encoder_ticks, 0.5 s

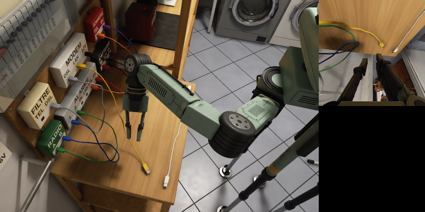R joints -65 113 88 103 -87 -112 -133, 681 232 148, -9 57 -82, -99 -17 0, 23. Torso joints 599. Base. Camera 540 638 873, 9 -60 -79, -97 -22 6
1309,3329,3052,3218,1056,775,535,23,599,0,0,2048

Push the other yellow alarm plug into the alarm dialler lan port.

1311,3314,3201,3137,941,795,259,23,598,0,0,2048
